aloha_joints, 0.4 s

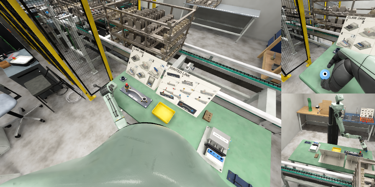R joints -39 19 87 -19 -65 68, 631 402 912, 14 46 -88, 95 -31 0, 29, tips 19 23 149, 20 89 150, 8 53 89, -13 48 80. Torso joints 704. Base. Camera 101 11 1674, 57 8 -82, 14 -99 0
[-0.678, 0.334, 1.516, -0.328, -1.126, 1.188, 0.25, 0.019, 0.023, 0.149, 0.020, 0.089, 0.150, 0.008, 0.053, 0.089, -0.013, 0.048, 0.080, 0.704, 0.000, 0.000, 0.000]

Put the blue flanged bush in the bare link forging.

[-0.685, 0.342, 1.469, -0.341, -1.088, 1.212, 0.25, 0.019, 0.023, 0.149, 0.020, 0.089, 0.150, 0.008, 0.053, 0.089, -0.013, 0.048, 0.080, 0.704, 0.000, 0.000, 0.000]
